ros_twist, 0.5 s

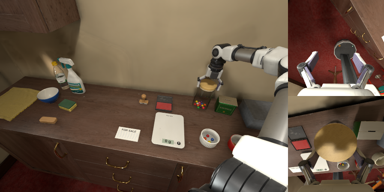R 435 -709 174, 0 1 -100, -79 -62 0, 95. L 564 247 308, 0 0 -100, 0 -100 0, 96. Camera 124 -51 663, 62 -42 -66, -56 -83 0

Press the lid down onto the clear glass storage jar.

right_twist: {linear: {x: 0.000, y: 0.000, z: -0.023}, angular: {x: 0.00, y: 0.00, z: 0.00}}
right_gripper: {position: 0.085}
left_twist: {linear: {x: 0.000, y: 0.001, z: 0.000}, angular: {x: 0.00, y: 0.00, z: 0.00}}
left_gripper: {position: 0.096}
